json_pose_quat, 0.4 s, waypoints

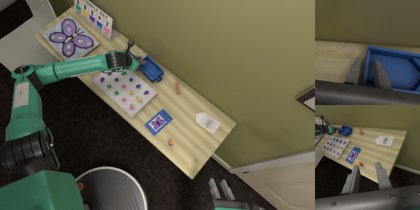R 569 -62 280, 23 78 -59, 84 -47 -29, 32. L 563 605 28, 66 22 -72, 31 -95 0, 26. Base. Camera 394 12 1006, 14 32 -94, 92 -40 0
{"right": {"position": [0.569, -0.062, 0.280], "rotation": [0.334, -0.799, -0.395, -0.306], "gripper": 0.032}, "left": {"position": [0.563, 0.605, 0.028], "rotation": [0.060, -0.916, -0.147, -0.368], "gripper": 0.026}, "base": [0.000, 0.000, 0.000]}

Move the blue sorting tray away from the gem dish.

{"left": {"rotation": [0.060, -0.916, -0.147, -0.367], "gripper": 0.000}}
